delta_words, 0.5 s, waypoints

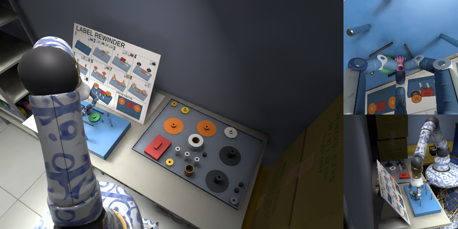R -323 691 545, 1 100 0, -6 0 100, 10, tips 0 -14 132, 11 7 132, -11 6 132. Camera 756, 3 79 61, 100 -4 0

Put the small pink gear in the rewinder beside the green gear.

R down 10 close 10t500511492i485490487m516490487
